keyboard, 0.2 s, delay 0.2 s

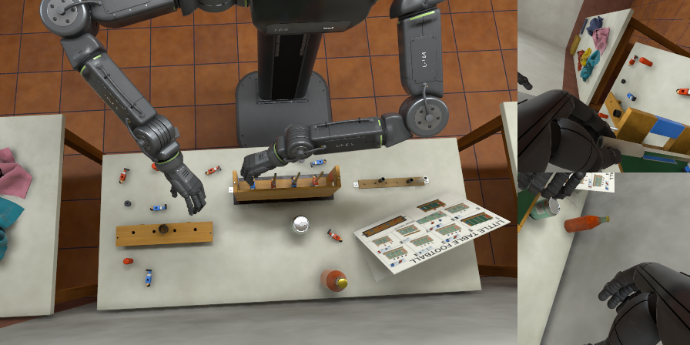R -187 959 138, -26 82 -51, 89 -1 -46, 51, tips 12 8 104, 18 71 105, 3 71 105, -10 71 103, -23 73 92. L -21 1068 224, -13 92 -38, 99 14 -1, 4, tips 14 -31 105, 18 -51 106, 4 -44 104, -10 -41 102, -23 -43 91. Base. Camera 1946, 0 98 21, 100 0 0

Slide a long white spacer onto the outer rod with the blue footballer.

L> f10 w1 k8 j1 x4 thumb -1 1 0
